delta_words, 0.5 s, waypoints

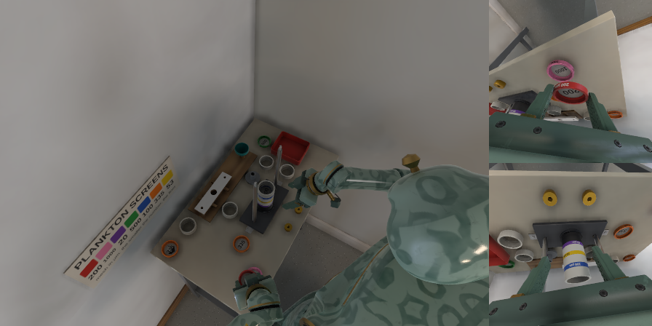R 138 921 477, -51 85 16, -31 0 -95, 72. L 0 977 218, -18 85 50, -94 0 -34, 57. Base. Camera 1051, -1 83 55, 100 1 0

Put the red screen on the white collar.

R right 55 down 23 away 48 ccw 20 open 3 L right 26 up 65 away 89 ccw 10 close 5 B500500500
